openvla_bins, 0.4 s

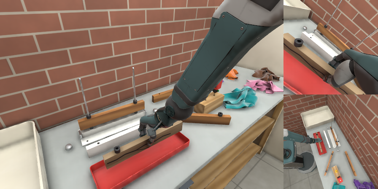R 21 173 589, -5 89 45, -51 -41 76, 16, tips 15 32 124, 23 62 125, 7 62 125. Base. Camera 527, -3 -88 -48

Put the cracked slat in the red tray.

132 154 138 127 129 126 3 128 128 128 128 128 128 128 128 128 128 128 128
